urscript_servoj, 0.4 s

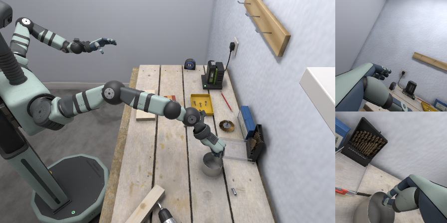R joints 123 34 -60 47 -16 -31 49, 461 -765 87, 7 -13 -99, 18 -97 14, 0, tips 12 33 105, 15 42 105, 5 37 61, -9 34 54. L joints 130 47 26 116 -43 13 -7, 542 81 190, 16 -98 -8, -95 -13 -28, 81, tips 13 10 103, 18 -89 104, 3 -89 105, -11 -90 102. Torso joints 607. Camera -17 -980 814, 49 51 -71, 72 -70 0
servoj([2.1445, 0.5850, -1.0484, 0.8232, -0.2814, -0.5413, 0.8533]) # right
rq_move(255) # right
set_thumb([0.012, 0.033, 0.105]) # right
set_index([0.015, 0.042, 0.105]) # right
set_middle([0.005, 0.037, 0.061]) # right
set_ring([-0.009, 0.034, 0.054]) # right
servoj([2.2762, 0.8235, 0.4486, 2.0322, -0.7577, 0.2324, -0.1203]) # left
rq_move(0) # left
set_thumb([0.013, 0.010, 0.103]) # left
set_index([0.018, -0.089, 0.104]) # left
set_middle([0.003, -0.089, 0.105]) # left
set_ring([-0.011, -0.090, 0.102]) # left
set_torso([0.607])

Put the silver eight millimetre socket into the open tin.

servoj([2.1940, 0.6181, -1.0328, 0.8572, -0.2488, -0.4827, 0.9057]) # right
rq_move(198) # right
set_thumb([0.012, 0.014, 0.104]) # right
set_index([0.013, 0.065, 0.107]) # right
set_middle([0.005, 0.037, 0.062]) # right
set_ring([-0.009, 0.034, 0.055]) # right
servoj([2.2768, 0.8237, 0.4485, 2.0332, -0.7575, 0.2328, -0.1208]) # left
